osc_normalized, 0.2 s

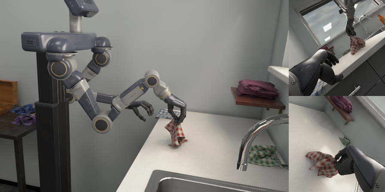R 576 -71 1040, 7 3 -100, 92 39 8, 0, tips 17 50 119, 23 60 125, 5 38 121, -12 47 122, -28 49 110. L 375 185 948, 72 -26 -64, -60 22 -77, 39, tips 15 -20 124, 21 -74 125, 4 -74 125, -13 -75 122, -28 -77 109. Base. Camera 690 -1188 1442, -23 94 -25, 97 25 5

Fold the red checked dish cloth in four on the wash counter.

[-0.042, 0.051, -0.012, 0.002, 0.015, -0.127, 1.00, 0.000, 0.000, 0.000, 0.000, 0.000, 0.000, 0.000, 0.000, 0.000, 0.000, 0.000, 0.000, 0.000, 0.000, 0.000, 0.000, 0.002, -0.003, 0.000, 0.000, 0.000, 0.18, 0.000, 0.000, 0.000, 0.000, 0.000, 0.000, 0.000, 0.000, 0.000, 0.000, 0.000, 0.000, 0.000, 0.000, 0.000, 0.000, 0.000, 0.000]
